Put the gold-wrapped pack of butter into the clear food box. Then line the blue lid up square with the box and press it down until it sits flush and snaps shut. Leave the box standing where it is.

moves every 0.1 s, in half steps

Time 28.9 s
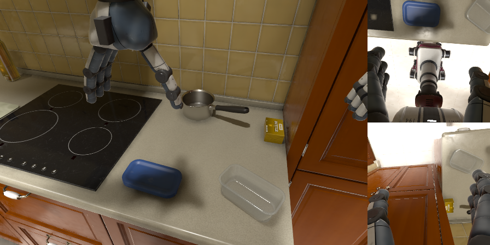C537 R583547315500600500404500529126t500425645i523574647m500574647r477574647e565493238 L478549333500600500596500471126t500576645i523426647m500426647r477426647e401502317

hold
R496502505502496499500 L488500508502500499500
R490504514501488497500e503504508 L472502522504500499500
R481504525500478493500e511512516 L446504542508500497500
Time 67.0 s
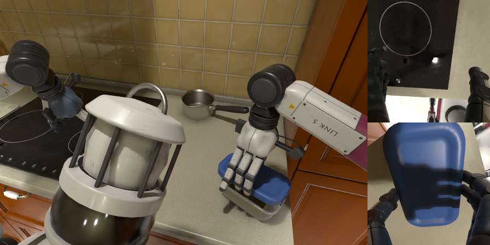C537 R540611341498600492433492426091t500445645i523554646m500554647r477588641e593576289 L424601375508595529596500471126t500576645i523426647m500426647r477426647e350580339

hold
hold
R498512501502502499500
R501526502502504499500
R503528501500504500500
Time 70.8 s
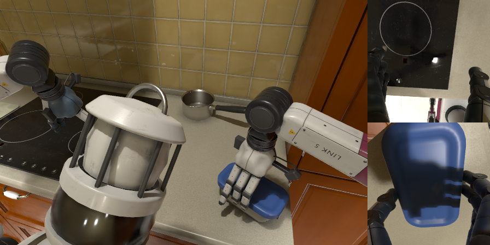C537 R540620338500600501431501428097t500443645i523556646m500557646r477584643e597579285 L424601375508595529596500471126t500576645i523426647m500426647r477426647e350580339

Rt500492500i500507500m500507500r500509494
Rt500494500i500505500m500505500r500510493
Rm500503500r500509493
Rt500499500r500509493
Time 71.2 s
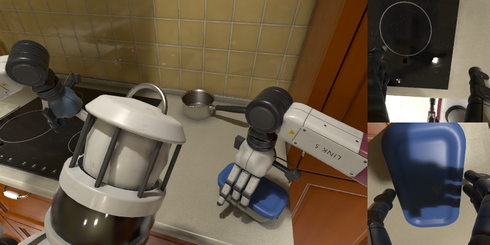C537 R540620338500600501431501428108t500436645i523562646m500562647r477592637e597579285 L424601375508595529596500471126t500576645i523426647m500426647r477426647e350580339

R500498500t500497500i500503500m500502500r500509492
R500480500t500494500i500509500m500508500r500508494
R500456500t500494500r500505496e489484505
R500426500t500494500e485476506
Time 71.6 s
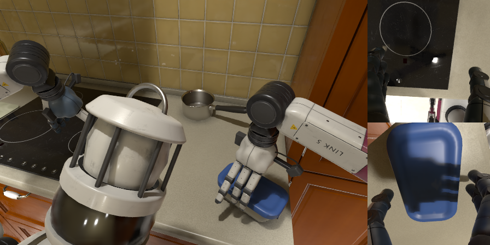C537 R540615338500600501431501428120t500432645i523569646m500569647r477602630e596577285 L424601375508595529596500471126t500576645i523426647m500426647r477426647e350580339

R500408500
R500406500r500501499
R500412500
R499434498
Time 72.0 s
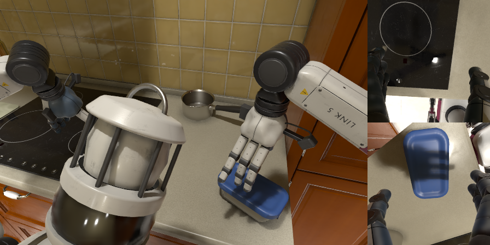C537 R540595338500600501431500428125t500428645i523571646m500570646r477601631e591569285 L424601375508595529596500471126t500576645i523426647m500426647r477426647e350580339

R500458500
R501482502
R500494500
R500500500
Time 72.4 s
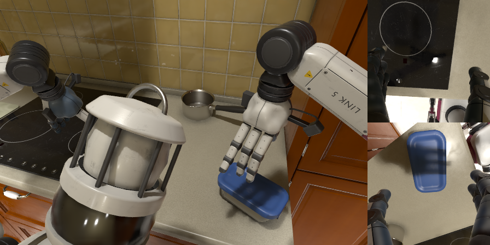C537 R540590338500600501431500428125t500428645i523571646m500570646r477601630e589566285 L424601375508595529596500471126t500576645i523426647m500426647r477426647e350580339

hold
hold
hold
hold
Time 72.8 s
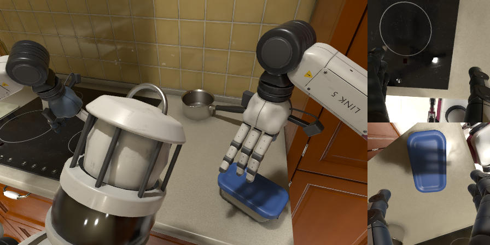C537 R540590338500600501431501428125t500428645i523571646m500570646r477601630e589566285 L424601375508595529596500471126t500576645i523426647m500426647r477426647e350580339

hold
hold
hold
hold
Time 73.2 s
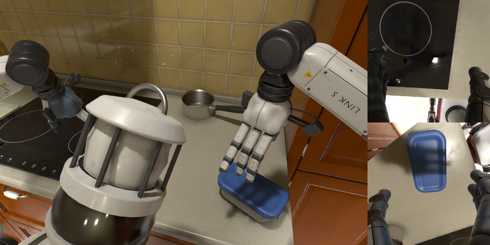C537 R540590338500600501431501428125t500428645i523571646m500570646r477601630e589566285 L424601375508595529596500471126t500576645i523426647m500426647r477426647e350580339

done
